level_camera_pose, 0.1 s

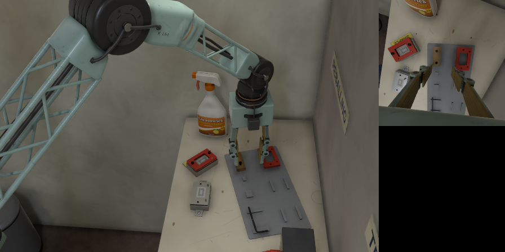R 106 984 914, -2 100 -1, 100 2 6, 68. Camera 1059, -6 67 74, 100 9 0
R527746478498600499600502506068

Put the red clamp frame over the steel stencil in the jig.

R537746485500600500599500511068
